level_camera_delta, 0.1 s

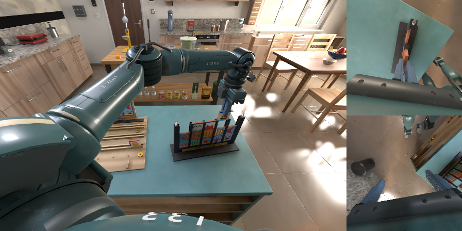R 362 166 20, 0 100 0, -83 0 56, 110. L 213 352 443, 0 100 0, 19 0 -98, 7. Base. Head 34 40. Camera 584, 0 64 76, 100 0 0

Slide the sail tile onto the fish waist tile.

R500500500 L500523500500500500493 B500500500 E500500
